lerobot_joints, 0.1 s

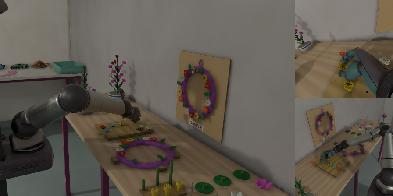R joints 66 61 75 106 -9 16 5, 580 66 56, 0 80 -60, 100 0 0, 26, tips 14 26 125, 24 66 126, 6 67 126, -10 42 59, -21 41 53. Torso joints 466. Base. Camera -92 -1206 557, 51 82 -26, 85 -52 3
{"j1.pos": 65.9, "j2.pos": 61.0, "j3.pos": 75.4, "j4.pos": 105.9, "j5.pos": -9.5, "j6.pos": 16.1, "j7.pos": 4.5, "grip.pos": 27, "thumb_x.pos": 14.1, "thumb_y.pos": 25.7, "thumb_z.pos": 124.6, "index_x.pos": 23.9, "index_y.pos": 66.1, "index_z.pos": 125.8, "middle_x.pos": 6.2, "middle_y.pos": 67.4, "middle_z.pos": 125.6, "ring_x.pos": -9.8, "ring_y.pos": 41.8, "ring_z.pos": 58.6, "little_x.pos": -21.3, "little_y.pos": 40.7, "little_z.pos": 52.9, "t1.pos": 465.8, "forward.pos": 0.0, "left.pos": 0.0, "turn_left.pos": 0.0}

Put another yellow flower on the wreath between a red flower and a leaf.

{"j1.pos": 69.6, "j2.pos": 57.5, "j3.pos": 77.4, "j4.pos": 106.3, "j5.pos": -9.1, "j6.pos": 19.4, "j7.pos": 4.7, "grip.pos": 11, "thumb_x.pos": 14.8, "thumb_y.pos": 32.9, "thumb_z.pos": 123.4, "index_x.pos": 23.1, "index_y.pos": 61.0, "index_z.pos": 124.7, "middle_x.pos": 6.0, "middle_y.pos": 64.4, "middle_z.pos": 124.3, "ring_x.pos": -9.9, "ring_y.pos": 41.7, "ring_z.pos": 59.0, "little_x.pos": -20.9, "little_y.pos": 40.5, "little_z.pos": 53.8, "t1.pos": 465.8, "forward.pos": -0.2, "left.pos": 0.1, "turn_left.pos": 0.0}
